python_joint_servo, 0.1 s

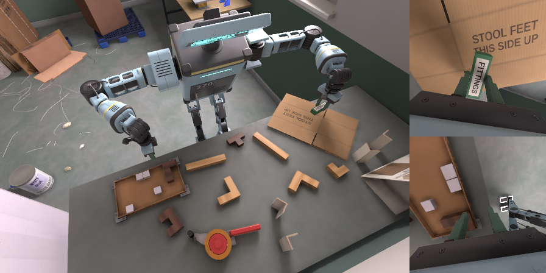R joints -17 94 40 125 89 -85 128, 373 -422 902, 0 -1 -100, -100 0 0, 44. L joints 112 91 -89 104 -91 85 -65, 397 545 890, 0 0 -100, -98 -21 0, 34. Torso joints 395. Base. Camera 920 -269 1731, -55 13 -82, 31 95 -6
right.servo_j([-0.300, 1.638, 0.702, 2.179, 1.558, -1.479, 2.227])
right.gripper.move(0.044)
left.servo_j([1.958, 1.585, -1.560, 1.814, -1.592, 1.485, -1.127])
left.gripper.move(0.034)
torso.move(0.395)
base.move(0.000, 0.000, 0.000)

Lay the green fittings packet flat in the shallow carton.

left.servo_j([1.958, 1.586, -1.560, 1.815, -1.591, 1.485, -1.127])
left.gripper.move(0.027)
base.move(0.003, -0.033, -0.008)
